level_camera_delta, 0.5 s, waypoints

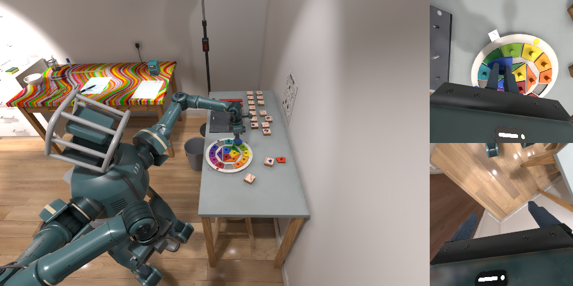R -197 684 250, 0 100 0, 53 0 85, 110. L 90 892 945, 8 100 -1, 10 -2 -100, 12. Base. Camera 967, -3 70 71, 100 4 0

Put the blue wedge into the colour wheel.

R500500500 L462500508494435499488 B500500500
